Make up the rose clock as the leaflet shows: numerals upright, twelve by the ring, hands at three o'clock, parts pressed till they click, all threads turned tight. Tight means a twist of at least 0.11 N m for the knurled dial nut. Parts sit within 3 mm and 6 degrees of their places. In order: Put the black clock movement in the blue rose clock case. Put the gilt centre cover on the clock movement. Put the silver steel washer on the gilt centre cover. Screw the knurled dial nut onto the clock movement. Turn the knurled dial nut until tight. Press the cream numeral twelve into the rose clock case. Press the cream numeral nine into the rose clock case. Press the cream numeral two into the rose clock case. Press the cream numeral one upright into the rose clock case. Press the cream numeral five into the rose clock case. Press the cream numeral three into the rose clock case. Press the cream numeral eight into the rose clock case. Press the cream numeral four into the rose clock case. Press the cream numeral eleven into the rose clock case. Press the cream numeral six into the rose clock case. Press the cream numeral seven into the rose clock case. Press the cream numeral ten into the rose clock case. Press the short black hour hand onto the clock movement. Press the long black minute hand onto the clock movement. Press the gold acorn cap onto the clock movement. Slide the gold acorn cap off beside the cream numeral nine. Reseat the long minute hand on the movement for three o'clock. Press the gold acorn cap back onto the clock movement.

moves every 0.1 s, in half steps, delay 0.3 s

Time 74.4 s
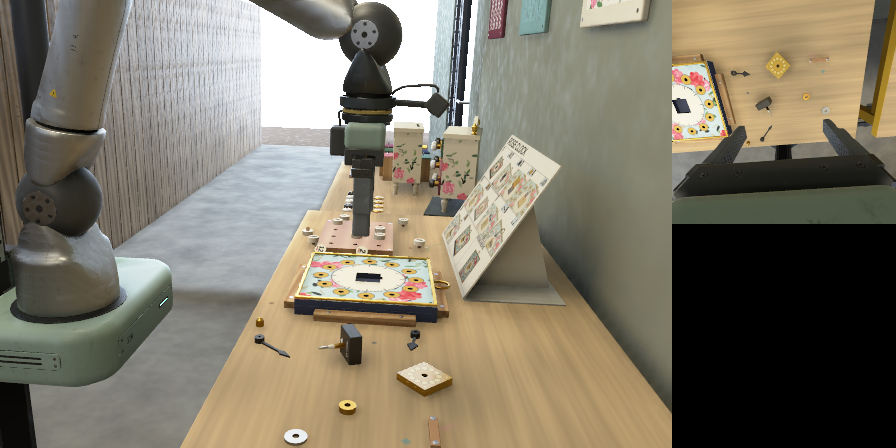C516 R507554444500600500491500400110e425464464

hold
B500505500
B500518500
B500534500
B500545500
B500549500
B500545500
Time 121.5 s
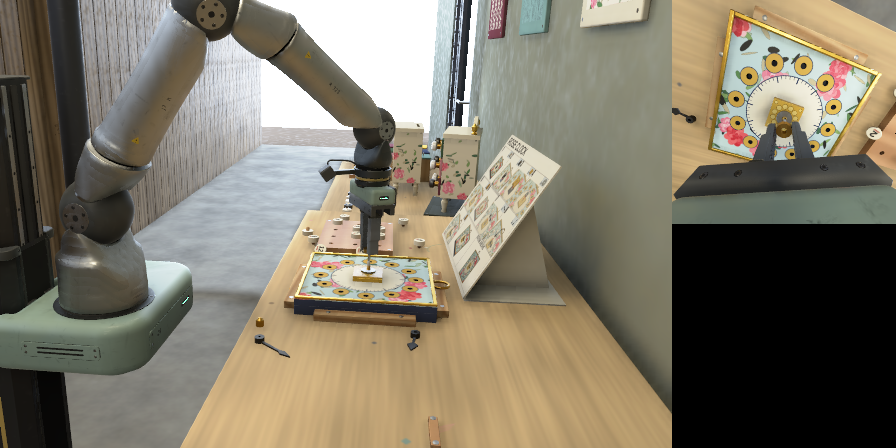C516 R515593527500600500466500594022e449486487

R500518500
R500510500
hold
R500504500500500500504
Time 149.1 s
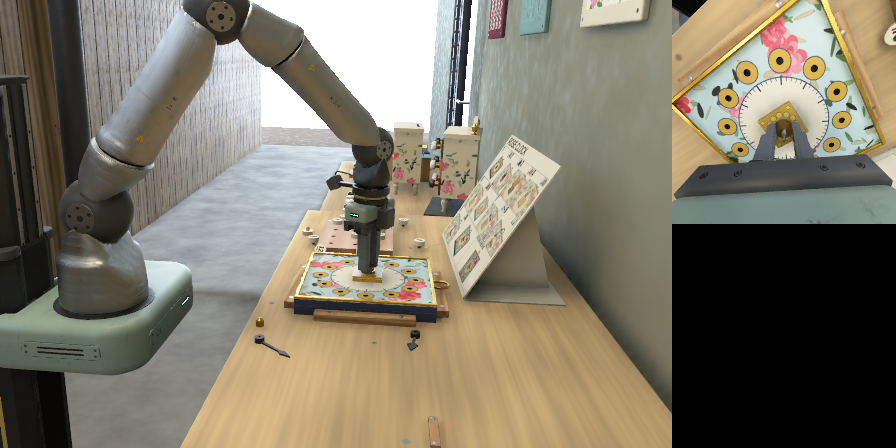C516 R515601527500600500563500577022e452487493

R500500498500606502500
R498500498500608502500
R498500498498608500500
R498500498498606500500
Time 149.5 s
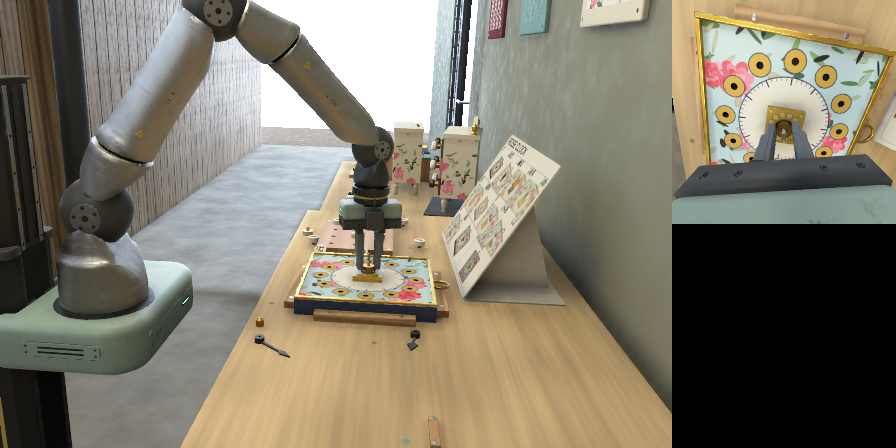C516 R515601527500600500600500506022e450485499

R498500498500606502500
R498500498500608502500
R498500498500608500500
R498500500500608500500
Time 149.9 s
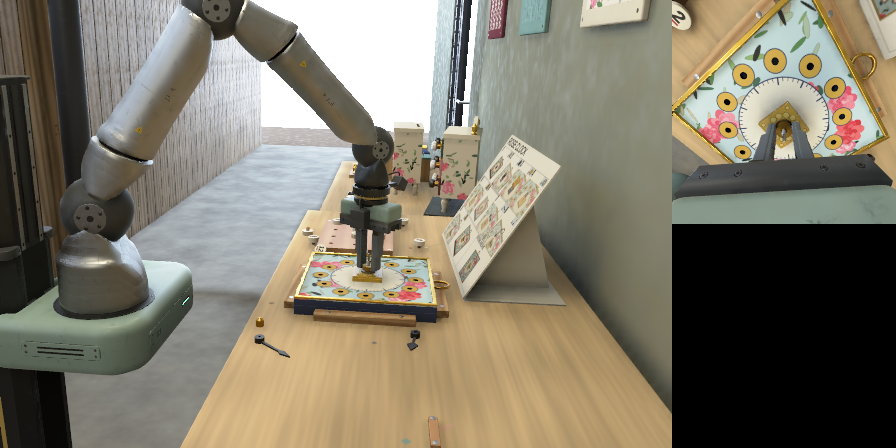C516 R515601527500600500573500432022e448485505

R498500500500608502500
R498500500500608502500
R498500500500608500500
R498500500500606500500
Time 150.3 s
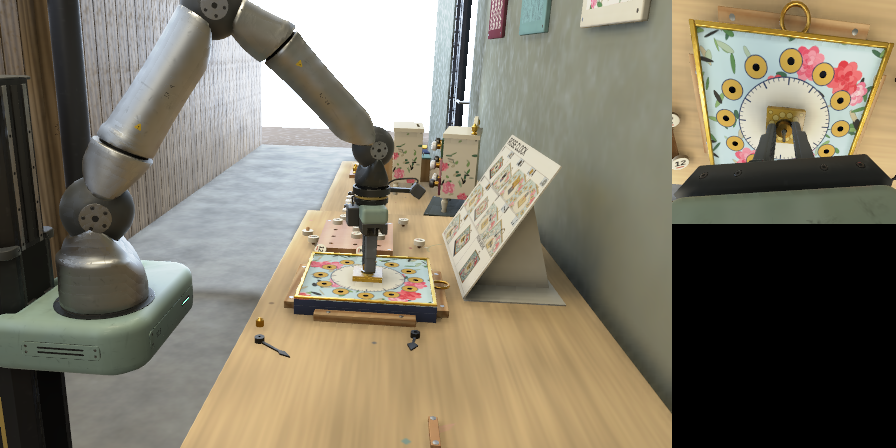C516 R515601527501600500500500400022e447485510

R498500500500606500500
R498500500500608500500
R498500500500608500500
R498500500500608500500
